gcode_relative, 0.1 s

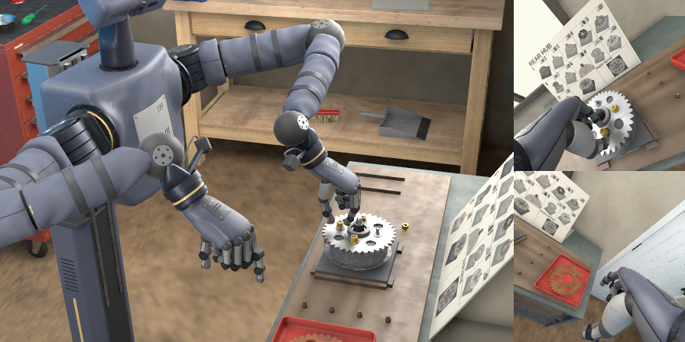R 459 -323 1102, 0 0 -100, 100 0 0, 56, tips 15 -1 125, 15 95 126, 6 44 74, -10 40 65, -22 39 59. L 506 75 974, 0 -1 -100, -98 -19 0, 9, tips 15 -29 125, 15 -62 126, 7 -44 74, -10 -41 66, -22 -39 59. Base. Camera 939 -1207 1826, -38 79 -48, 91 42 -4

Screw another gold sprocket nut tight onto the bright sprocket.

T1 G91 G1 X0.0 Y0.0 Z0.0 A0.0 B0.0 C0.0 S56.2
T2 G91 G1 X0.0 Y0.0 Z0.0 A0.0 B0.1 C11.3 S9.8
